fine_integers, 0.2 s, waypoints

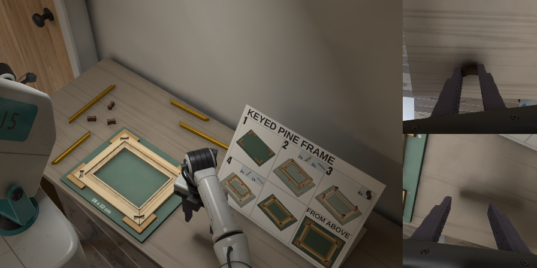R 450 -150 939, 0 0 -100, 32 -95 0, 64. L 280 514 872, 0 0 -100, 33 -95 0, 27. Base. Camera 0 -657 2071, 44 49 -75, 74 -68 -1
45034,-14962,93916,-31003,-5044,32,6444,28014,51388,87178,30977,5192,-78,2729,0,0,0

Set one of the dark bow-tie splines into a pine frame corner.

45036,-14962,93914,-31003,-5043,32,6444,28012,51390,87179,30978,5196,-71,29,26,-10,-3
